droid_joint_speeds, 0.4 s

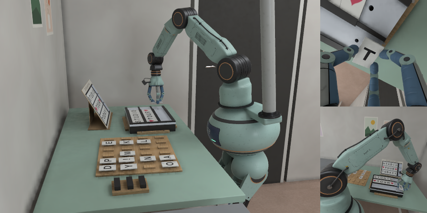R joints 62 44 90 13 50 21, 246 -462 86, 0 14 -99, -4 -99 -14, 38, tips 0 -41 146, 17 11 146, -16 11 147. Torso joints 290. Base. Camera 612 1330 541, -20 -94 -26, -98 21 0

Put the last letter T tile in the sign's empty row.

[0.01, 0.08, -0.04, 0.01, -0.04, -0.02, 0.84, 0.000, 0.000, 0.000, 0.000, 0.000, 0.000, 0.000, 0.000, 0.000, 0.000, 0.000, 0.000, 0.000]
